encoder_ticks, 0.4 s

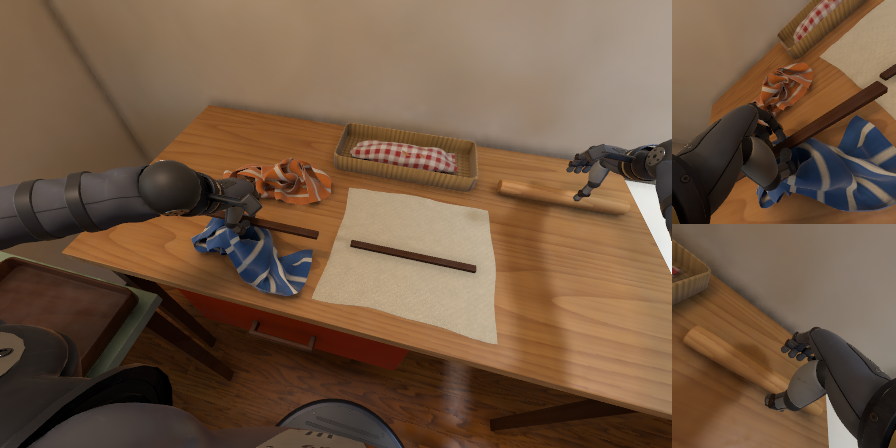R joints 59 35 -35 49 49 -51 -2, 760 -406 924, 16 1 -99, 99 1 16, 69, tips 15 5 125, 21 89 126, 4 89 125, -12 90 122, -27 91 108. L joints 53 79 -66 135 43 -67 64, 437 289 937, 0 0 -100, -100 -1 0, 4, tips 18 -33 106, 19 -59 108, 7 -45 63, -11 -43 56, -22 -42 51. Torso joints 703. Base. Head 15 52. Camera 123 19 1407, 60 16 -79, 26 -97 0
2719,2441,1653,2605,2606,1467,2025,69,15,5,125,21,89,126,4,89,125,-12,90,122,-27,91,108,2646,2944,1298,3584,2540,1288,2775,4,18,-33,106,19,-59,108,7,-45,63,-11,-43,56,-22,-42,51,703,0,0,2048,2218,2639

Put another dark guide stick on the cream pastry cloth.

2719,2441,1653,2605,2607,1467,2024,70,15,4,125,21,89,126,4,89,125,-12,90,122,-27,91,109,2675,2794,1279,3590,2491,1149,2842,0,18,-38,104,20,-51,104,7,-45,63,-11,-43,56,-22,-42,51,703,0,0,2048,2218,2640
